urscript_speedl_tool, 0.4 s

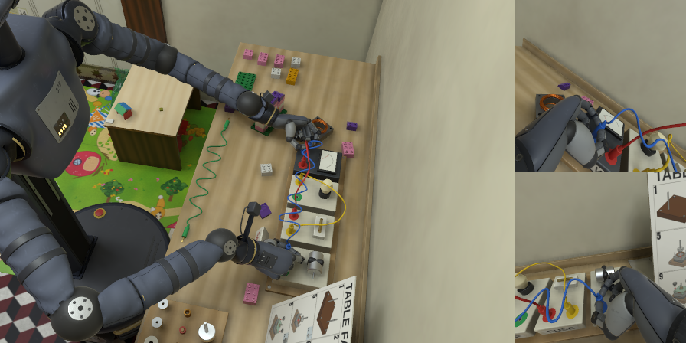R 116 1034 509, 35 74 57, 83 4 -56, 2, tips 18 35 107, 19 58 108, 7 45 62, -10 43 56, -22 41 51. L 192 1029 828, 45 43 -78, -87 -1 -50, 1, tips 19 -35 106, 19 -57 107, 7 -45 62, -10 -44 56, -22 -42 51. Base. Camera 1104, 3 81 59, 100 -4 0

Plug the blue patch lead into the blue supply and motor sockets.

speedl(in_tool([0.000, 0.000, 0.000, 0.00, 0.00, 0.00]), a=5) # right
rq_move(255) # right
set_thumb([0.000, 0.000, 0.000]) # right
set_index([0.000, 0.000, 0.000]) # right
set_middle([0.000, 0.000, 0.000]) # right
set_ring([0.000, 0.000, 0.000]) # right
set_little([0.000, 0.000, 0.000]) # right
speedl(in_tool([-0.008, 0.007, -0.008, 0.11, 0.02, -0.02]), a=5) # left
rq_move(254) # left
set_thumb([0.001, -0.005, -0.002]) # left
set_index([0.003, 0.007, -0.005]) # left
set_middle([0.000, 0.000, 0.000]) # left
set_ring([0.000, 0.000, 0.000]) # left
set_little([0.000, 0.000, 0.000]) # left
set_base([0.000, 0.000, 0.000])
